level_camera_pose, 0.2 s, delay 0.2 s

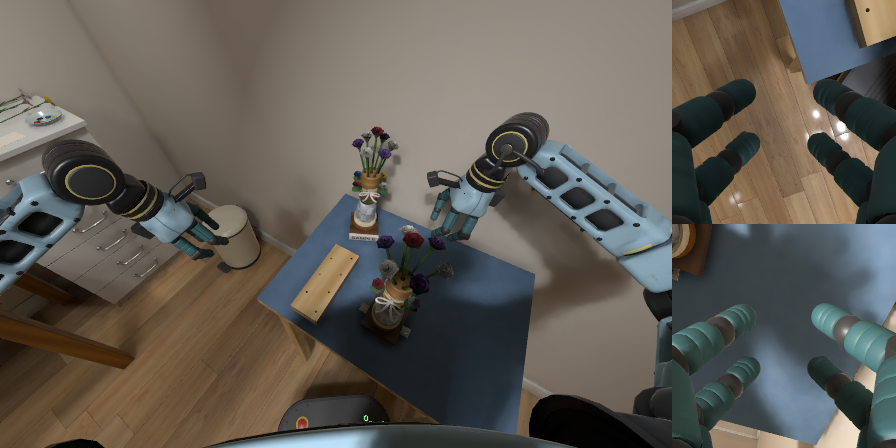R 239 428 342, -16 99 3, 21 0 98, 31, tips 18 -23 131, 19 24 131, -19 23 131, -19 -24 131. L -255 408 293, 28 94 21, 61 -1 -79, 32, tips 19 24 132, 19 -24 131, -19 -23 131, -19 23 131. Base. Camera 649, 0 78 63, 100 0 0
R560607335484599503521500598031t500500500i500500500m500500500r500500500 L436602323528594521561499421032t500500500i500500500m500500500r500500500 B500500500

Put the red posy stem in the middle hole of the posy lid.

Rr500501499 L425607326519597517568500427032i500499500
